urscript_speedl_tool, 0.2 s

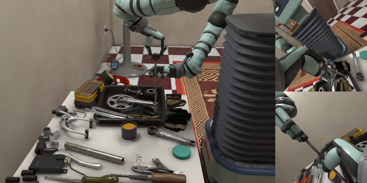R 61 386 860, -45 0 -90, -90 0 45, 0, tips 14 30 90, 16 44 91, 6 38 53. L 67 307 866, 5 100 -4, -98 4 -20, 13, tips 13 -25 104, 17 -50 105, 3 -51 104. Camera 969, 0 46 89, 100 0 0

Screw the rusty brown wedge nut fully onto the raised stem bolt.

speedl(in_tool([0.000, 0.000, 0.000, 0.00, 0.00, 0.00]), a=5) # right
rq_move(255) # right
set_thumb([0.000, 0.000, 0.000]) # right
set_index([0.000, 0.000, 0.000]) # right
set_middle([0.000, 0.000, 0.000]) # right
speedl(in_tool([-0.004, 0.002, 0.000, 0.00, -0.02, 2.04]), a=5) # left
rq_move(255) # left
set_thumb([0.000, 0.000, 0.000]) # left
set_index([0.000, 0.000, 0.000]) # left
set_middle([0.000, 0.000, 0.000]) # left
